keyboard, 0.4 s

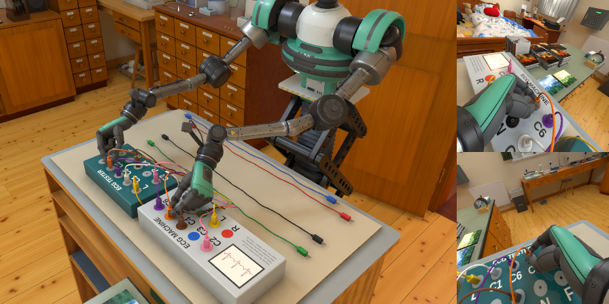R -345 698 1017, 8 67 -74, -99 -1 -12, 0, tips 17 35 123, 16 56 126, 7 45 63, -10 42 56, -22 41 51. L -129 695 793, -69 67 -27, -37 0 93, 0, tips 15 -39 124, 16 -60 125, 7 -45 63, -10 -43 56, -22 -42 51. Camera 1613, 1 55 83, 100 -2 0

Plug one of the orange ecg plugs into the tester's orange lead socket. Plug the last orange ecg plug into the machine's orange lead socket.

R> r1 s1 x1
